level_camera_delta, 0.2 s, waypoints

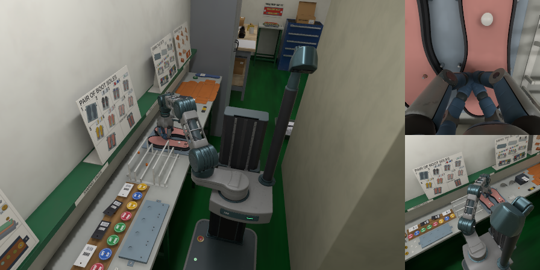R -189 947 1354, 0 100 1, -83 0 -55, 0, tips 0 -8 158, 11 0 159, 0 9 158, -11 0 159. Base. Camera 1855, 3 56 83, 100 -5 0

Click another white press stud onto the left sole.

R501502500499500499500t500517490i474500484m500475484r525500484 B500500500
